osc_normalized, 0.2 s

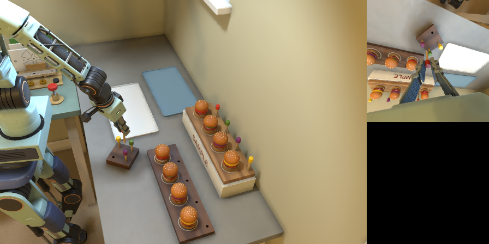R 382 -42 190, 24 22 -95, -67 74 0, 16. Base. Camera 426 -918 1044, 15 71 -69, 99 -16 4

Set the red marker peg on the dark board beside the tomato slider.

[0.115, -0.024, 0.036, -0.001, -0.002, -0.227, 0.85, 0.000, 0.000, 0.000]
